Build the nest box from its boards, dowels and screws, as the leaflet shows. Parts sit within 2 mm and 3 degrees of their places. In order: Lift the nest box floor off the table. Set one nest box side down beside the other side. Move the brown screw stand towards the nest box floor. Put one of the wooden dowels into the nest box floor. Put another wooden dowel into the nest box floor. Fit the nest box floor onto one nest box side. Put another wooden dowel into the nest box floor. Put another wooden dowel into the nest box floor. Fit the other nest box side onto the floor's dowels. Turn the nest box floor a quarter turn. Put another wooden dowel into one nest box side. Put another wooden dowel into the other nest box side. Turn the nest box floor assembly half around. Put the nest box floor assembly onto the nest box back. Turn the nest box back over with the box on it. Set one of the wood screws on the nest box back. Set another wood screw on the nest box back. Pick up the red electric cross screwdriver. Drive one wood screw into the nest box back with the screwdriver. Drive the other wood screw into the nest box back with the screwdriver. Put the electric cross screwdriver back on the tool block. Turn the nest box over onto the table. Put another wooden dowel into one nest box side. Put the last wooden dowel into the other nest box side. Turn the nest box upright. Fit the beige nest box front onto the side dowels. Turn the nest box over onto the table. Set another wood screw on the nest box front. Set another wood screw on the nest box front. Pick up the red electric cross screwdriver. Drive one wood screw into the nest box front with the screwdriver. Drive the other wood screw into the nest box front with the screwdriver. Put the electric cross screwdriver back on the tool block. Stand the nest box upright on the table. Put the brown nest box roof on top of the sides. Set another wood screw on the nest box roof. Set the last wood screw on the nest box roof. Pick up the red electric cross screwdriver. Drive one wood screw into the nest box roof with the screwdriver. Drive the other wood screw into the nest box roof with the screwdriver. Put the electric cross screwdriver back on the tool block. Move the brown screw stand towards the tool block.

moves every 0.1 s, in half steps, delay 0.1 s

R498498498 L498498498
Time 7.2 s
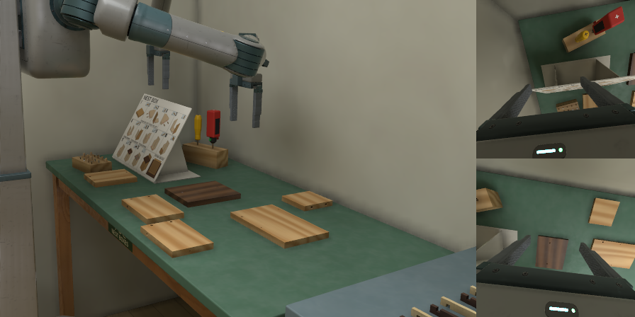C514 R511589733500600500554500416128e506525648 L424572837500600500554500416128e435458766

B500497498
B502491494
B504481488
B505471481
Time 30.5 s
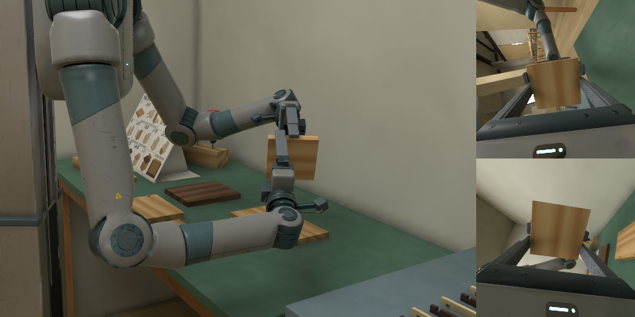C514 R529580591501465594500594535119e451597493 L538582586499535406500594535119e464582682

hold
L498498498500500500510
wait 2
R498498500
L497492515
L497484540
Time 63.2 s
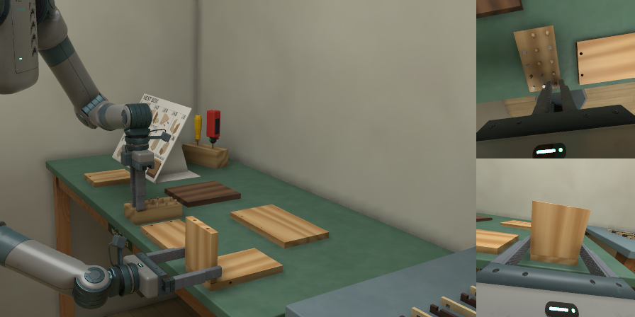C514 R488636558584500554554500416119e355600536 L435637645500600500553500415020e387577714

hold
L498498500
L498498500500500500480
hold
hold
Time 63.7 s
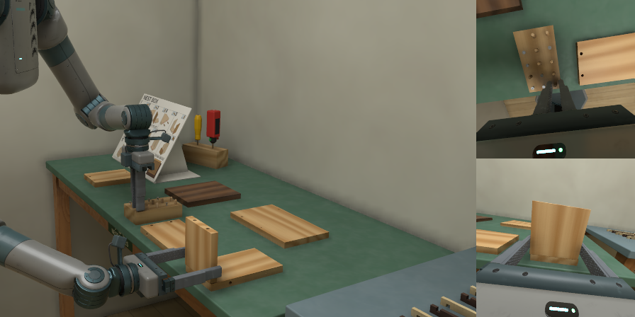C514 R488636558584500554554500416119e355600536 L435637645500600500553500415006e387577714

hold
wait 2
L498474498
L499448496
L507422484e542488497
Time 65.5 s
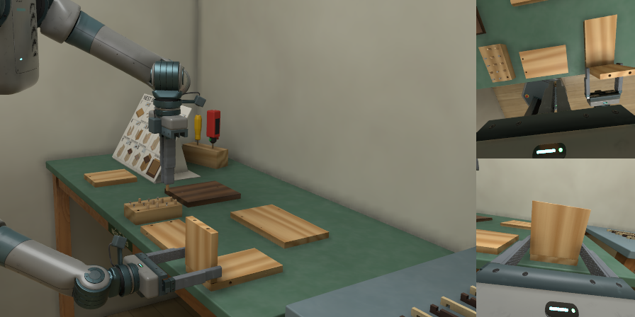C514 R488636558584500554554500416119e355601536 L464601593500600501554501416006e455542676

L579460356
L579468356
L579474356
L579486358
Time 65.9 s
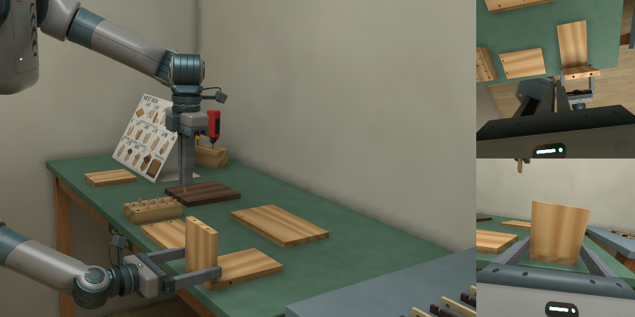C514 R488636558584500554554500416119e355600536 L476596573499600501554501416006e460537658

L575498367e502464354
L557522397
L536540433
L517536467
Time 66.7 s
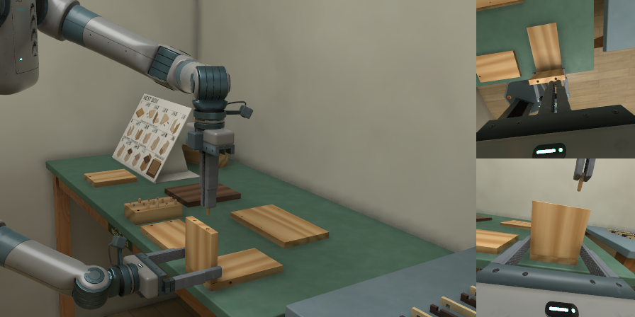C514 R488636557584500554554500416119e355600536 L489600549500600500554500416006e460533629

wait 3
L497498503
hold
hold
L497512503
L498526502
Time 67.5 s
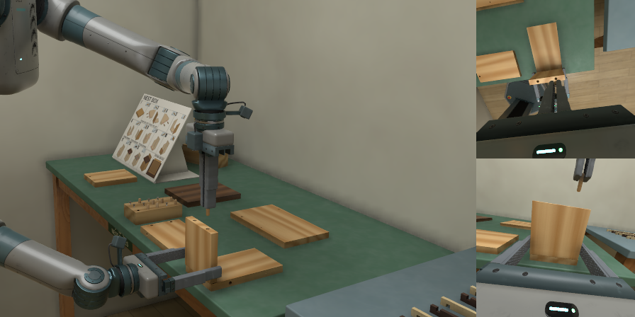C514 R488636557584500554554500416119e355600536 L489601549500600500554500416006e460533629

L498536502
L498534500
L498530500
L498526500
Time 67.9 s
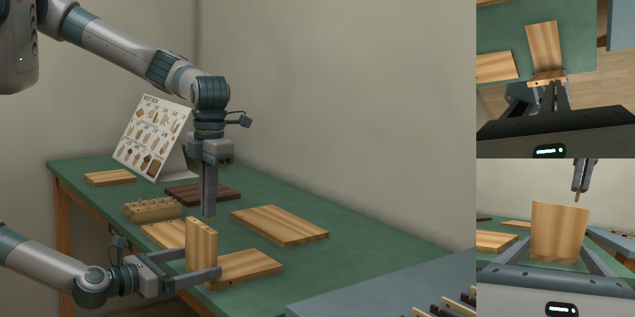C514 R488636557584500554554500416119e355600536 L489607549500600500554500416006e458536629

L498524500
L498520502
L497514503
hold
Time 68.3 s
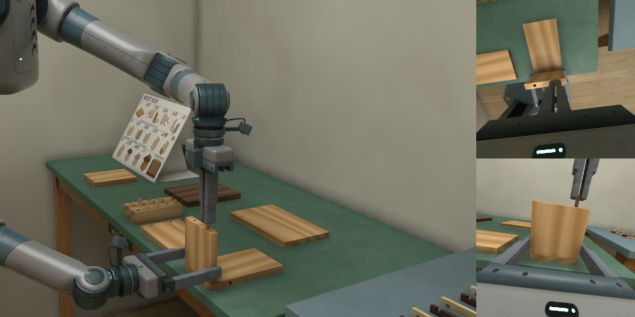C514 R488636557584500554554500416119e355600536 L489609549500600500553500416006e458538628

hold
hold
L498508502500498502511
hold
hold
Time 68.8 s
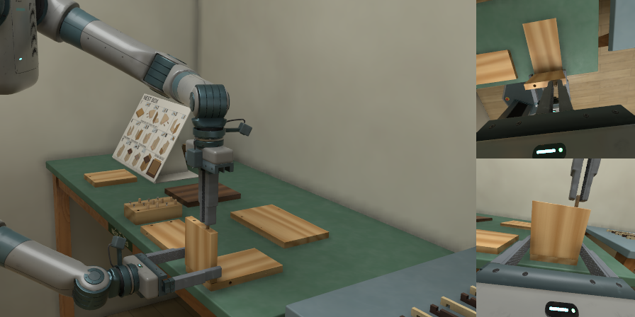C514 R488636557584500554554500416119e355600536 L489611549500600500554500416017e457539628

hold
L497492503
L497474503
L497458503
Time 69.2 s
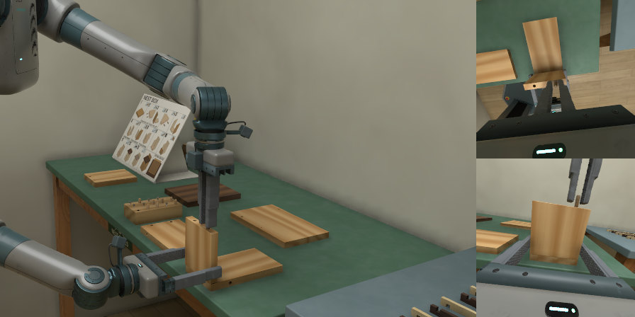C514 R488636557584500554554500416119e355600536 L489610549500600500554500416017e457538628

L498460502
L498474502
hold
hold
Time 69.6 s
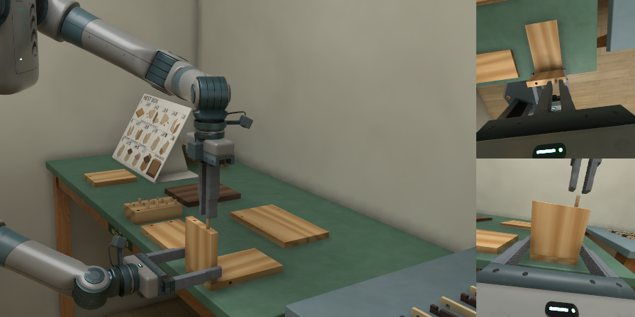C514 R488636557584500554554500416119e355600536 L489605549500600500554500416017e458536629

hold
L496498501500500500483
hold
hold
hold
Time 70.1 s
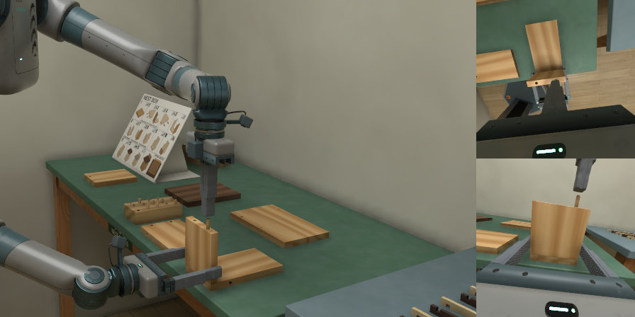C514 R488636557584500554554500416119e355600536 L489605549500600500554500416000e458536629

L498504502
L498516502
L498528502
L498534502
L498536502e493512495
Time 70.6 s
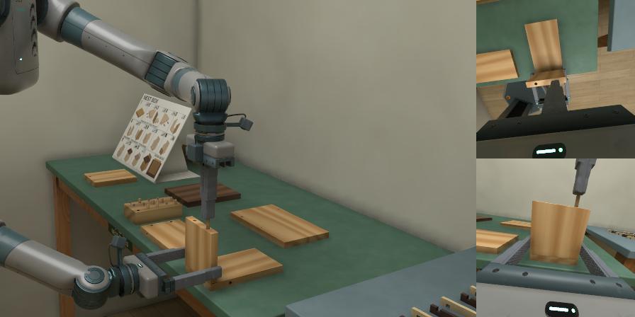C514 R488636557584500554554500416119e355600536 L489608549499600500554500416000e458537628

L498548502e491516496
L498546502
L498542502
L498536502500500500500
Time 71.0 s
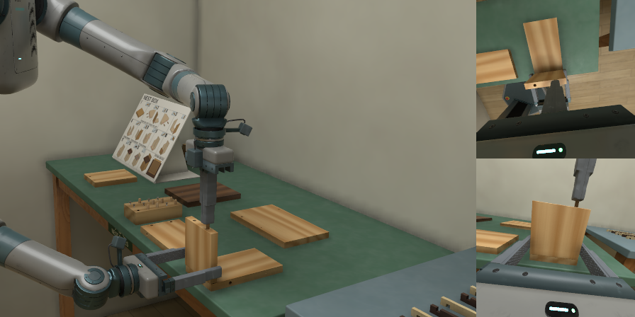C514 R488636557584500554554500416119e356600536 L489610549500600500554500416000e457538628

hold
hold
L498508502
L497482505
L492462518
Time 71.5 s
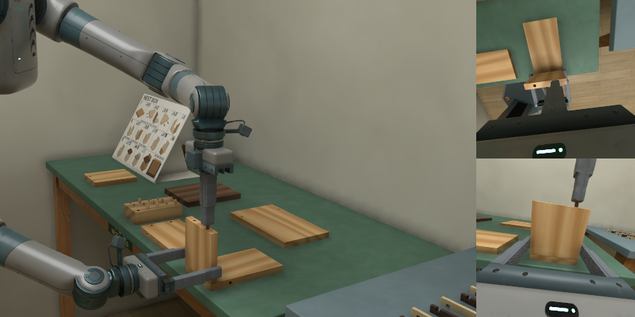C514 R488636557584500554554500416119e355601536 L489610549500600500554500416000e457538628

L480446539
L463446574
L446460608500500500520e513504622
L434480636e504514647
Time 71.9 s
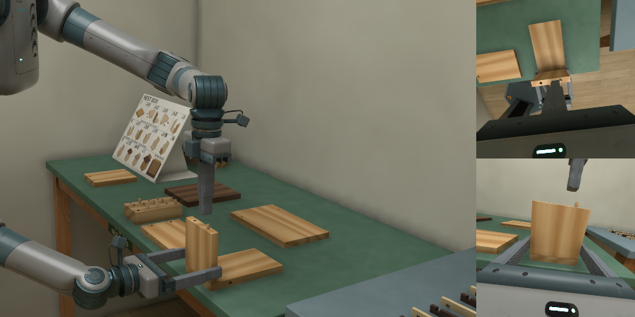C514 R488636557584500554554500416119e355601536 L487604554500600500554500416000e459537635

L427494649
L424506656
L422514657
L422520657
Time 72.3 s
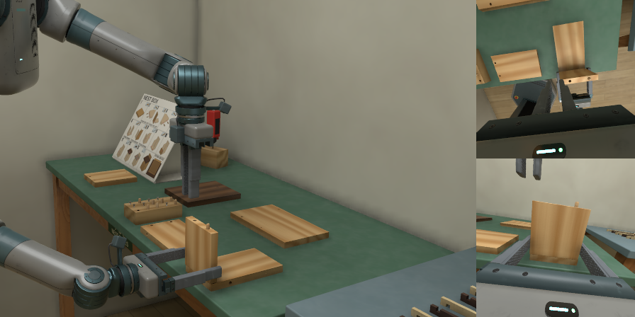C514 R488636557584500554554500416119e355601536 L475603579501600499554499416020e457541666

L422524657e449516657
L422528657e440510657
L424532656
L424536654
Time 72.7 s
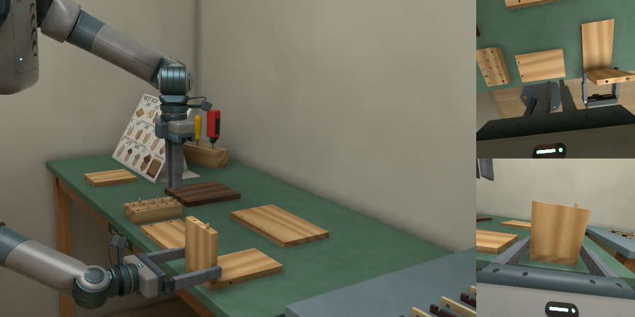C514 R488636558584500554554500416119e355600536 L463607604501600499554499416020e448544691

L425540652
L425546650
L426552647e393490636
L430560638e390486623
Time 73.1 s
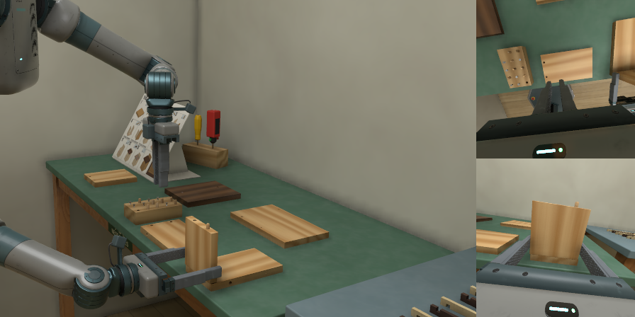C514 R488636558584500554554500416119e355600536 L451613629500600500554500416020e432545714

L437570624e394486605
L452576590e416498572
L469574556
L485552524
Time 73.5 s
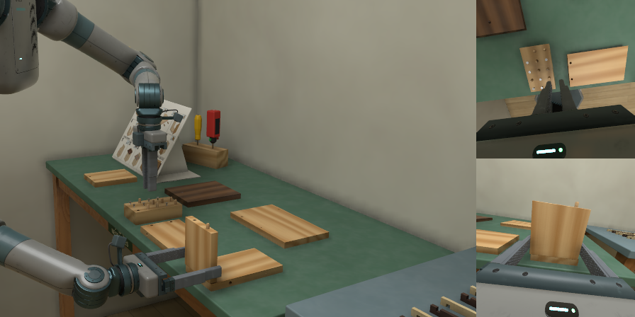C514 R488636558584500554554500416119e355600536 L442625648500600500554500416020e418544728

L493528508
hold
hold
hold
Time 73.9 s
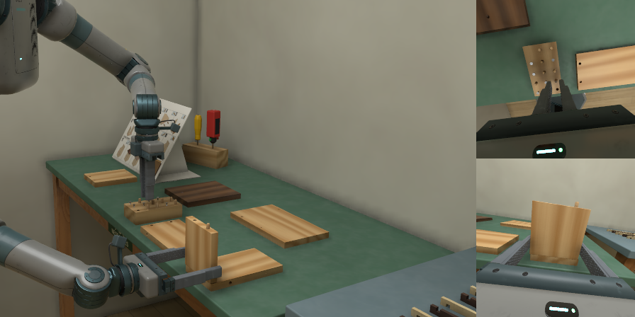C514 R488636558584500554554500416119e355600536 L441630650500600500554500416020e416545728

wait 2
L499498496
hold
L501498496
L499498496
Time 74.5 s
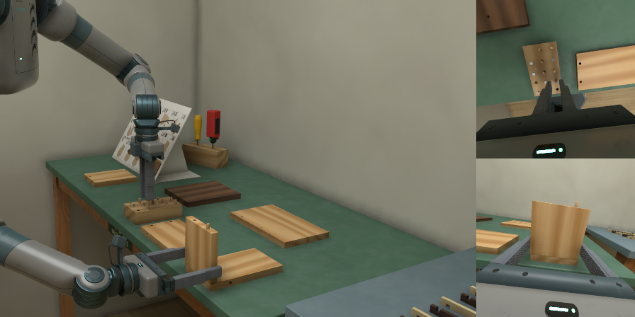C514 R488636558584500554554500416119e355600536 L441630649500600500554500416020e416545728

hold
hold
hold
L500512500500502498500
L500526500
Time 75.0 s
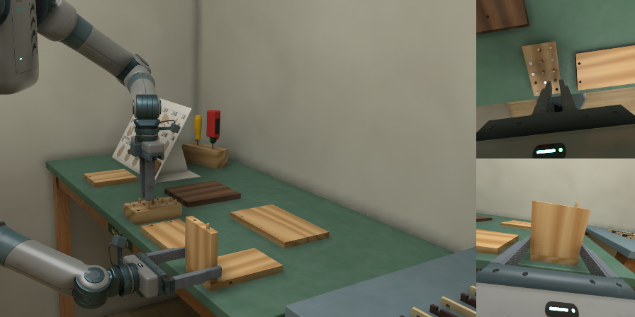C514 R488636558584500554554500416119e355600536 L441630649500600500554500416020e416545728

L500536500
L498536498
L500524498
hold
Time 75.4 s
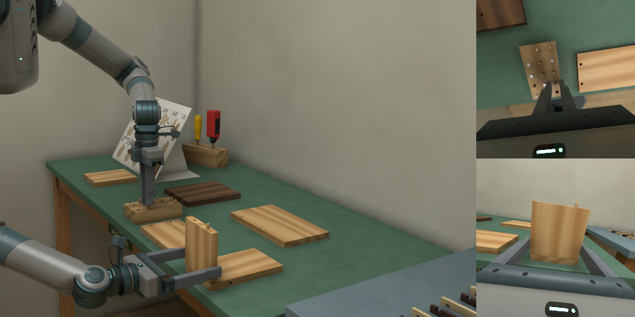C514 R488636558584500554554500416119e355600536 L441635649500600500553500415020e415547727

hold
L498500498
L498498498500500500480
hold
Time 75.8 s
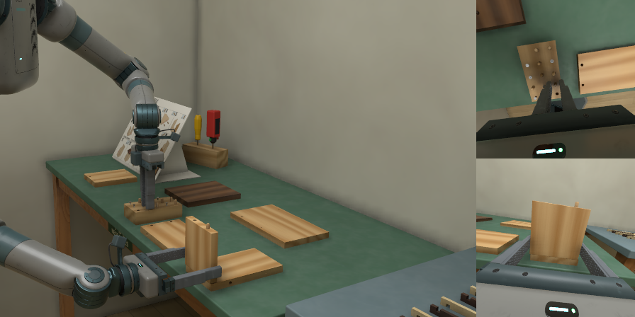C514 R488636558584500554554500416119e355600536 L441637649500600500553500415019e415548727

hold
hold
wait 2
L500474498
L499448496
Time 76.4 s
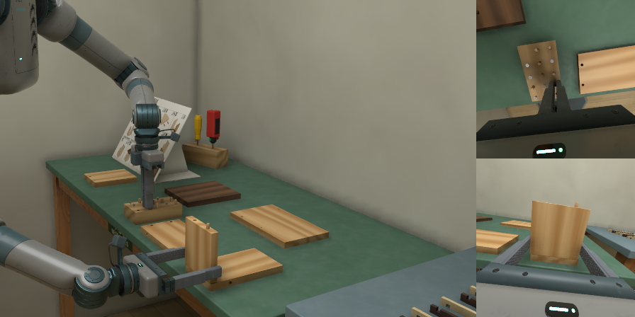C514 R488636558584500554554500416119e355600536 L441637649500600500553500415006e415548727

L505422485e527470502
L512410469
L528406434
L542406403
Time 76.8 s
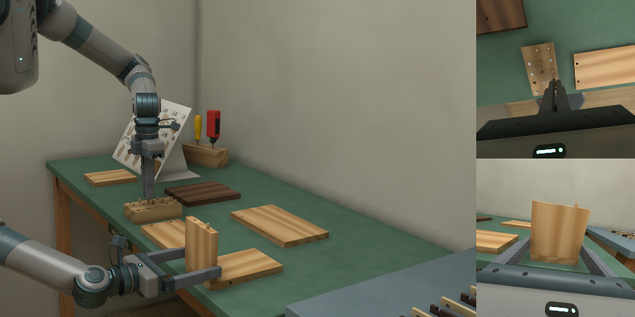C514 R488636558584500554554500416119e355601536 L442625646501600499553499416006e421544726

L552412376
L558420364e614496378
L561428358
L562432355
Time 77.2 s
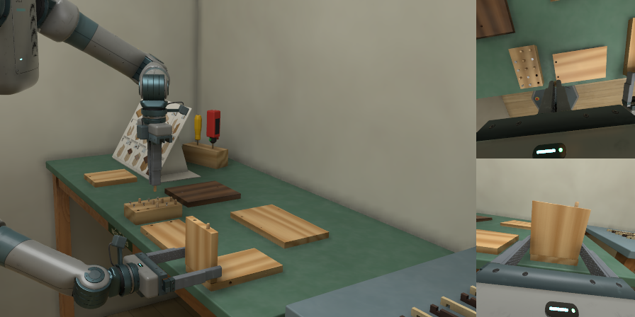C514 R488636558584500554554500416119e355600536 L451611628500600500554500416006e438544708

L562438353
L564442353
L563448351e574476353
L565452350
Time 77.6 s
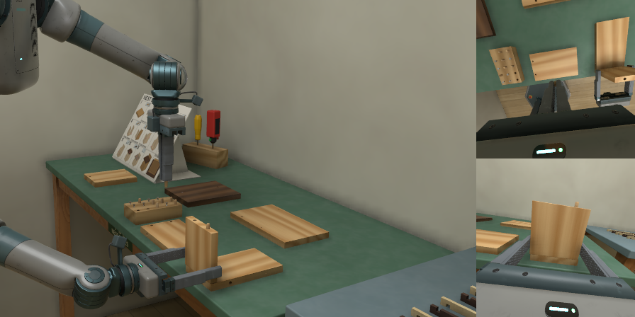C514 R488636558584500554554500416119e355600536 L460603607500600500553500415006e449542690

L565460348
L565466348
L565478350
L561492359
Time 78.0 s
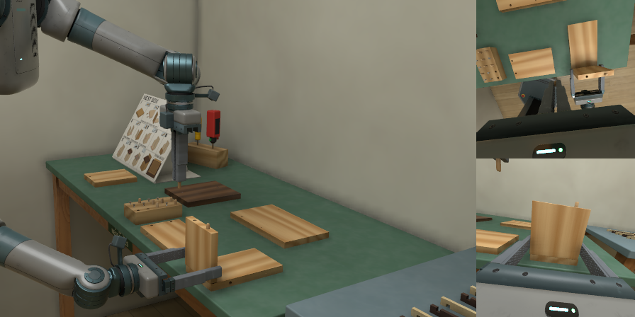C514 R488636558584500554554500416119e355600536 L471596583499600501553501415006e459538666

L548518391e506490390
L530538430e497504429
L515538468
hold
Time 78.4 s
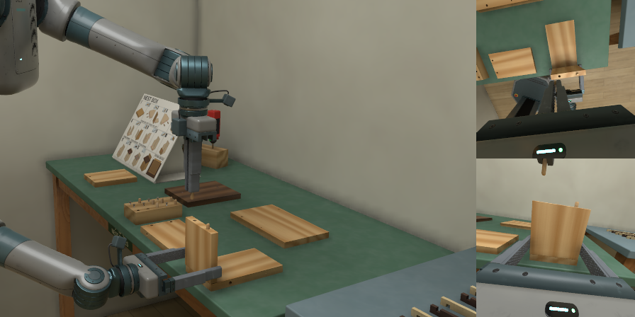C514 R488636557584500554554500416119e355600536 L480598562500600501553501415006e461536644

L502510500
hold
hold
hold
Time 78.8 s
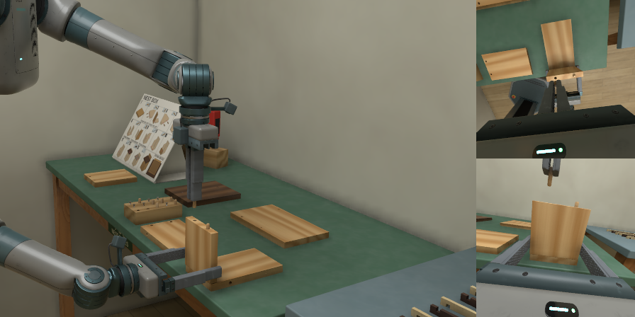C514 R488636557584500554554500416119e355600536 L481601561500600500553500415006e460537644

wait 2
L497498505
hold
L497498505
hold
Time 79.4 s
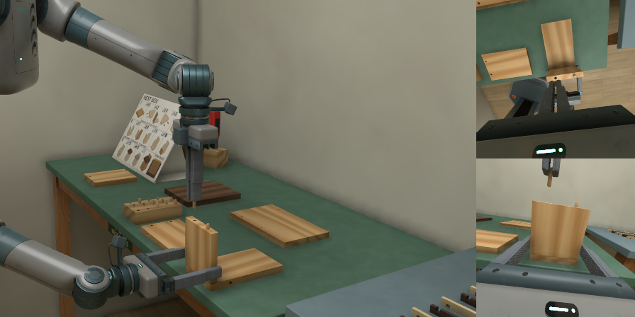C514 R488636557584500554554500416119e355600536 L480601562500600500553500415006e460537644

hold
hold
L500512502
L500526502
L500536500
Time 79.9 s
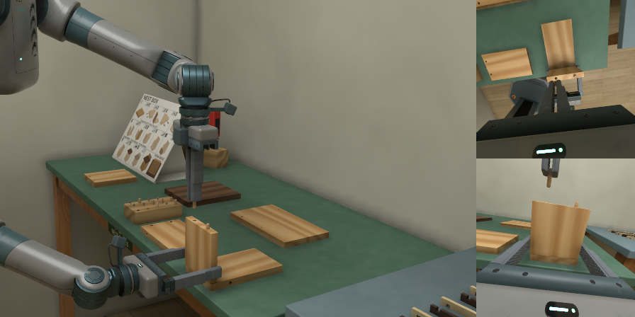C514 R488636557584500554554500416119e355600536 L481602562500600500554500416006e460538644

L500534500
L500530500500498500500
L500524502
L498522502
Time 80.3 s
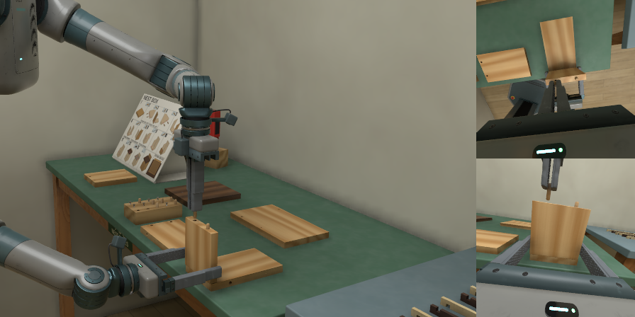C514 R488636557584500554554500416119e355600536 L481608562500600500554500416006e459541644

L497520503
L496516501
hold
L498508502
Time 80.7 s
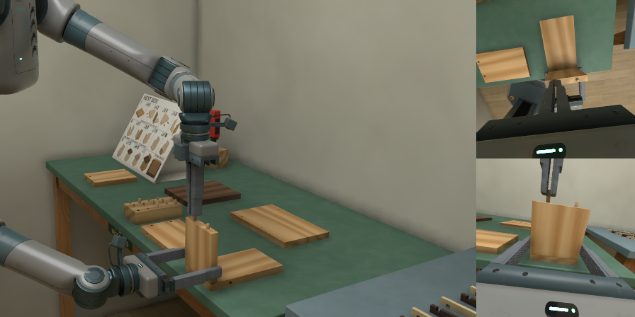C514 R488636557584500554554500416119e355600536 L481610562500600500554500416006e458542644

hold
hold
L498508502500500500511
hold
hold
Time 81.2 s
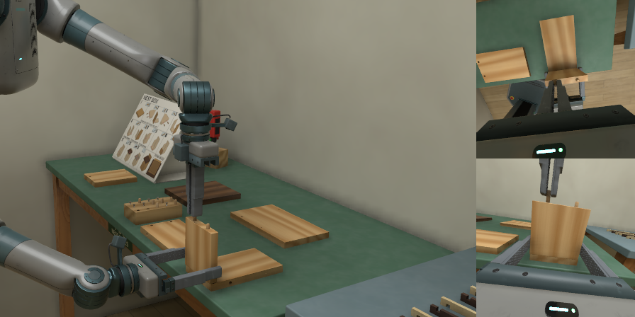C514 R488636557584500554554500416119e355600536 L481611562500600500554500416017e458542643

hold
L498484500
L498464500
L498456502
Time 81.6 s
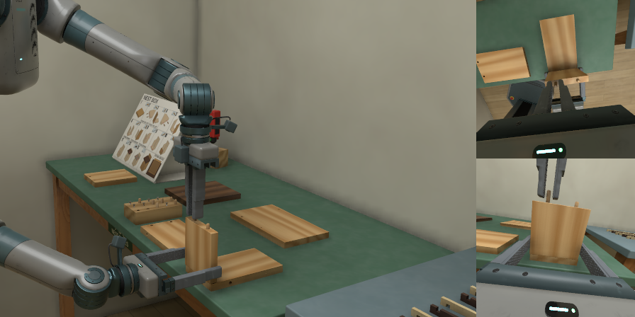C514 R488636557584500554554500416119e355600536 L481609562500600500554500416017e458542644

L498466502
hold
hold
hold
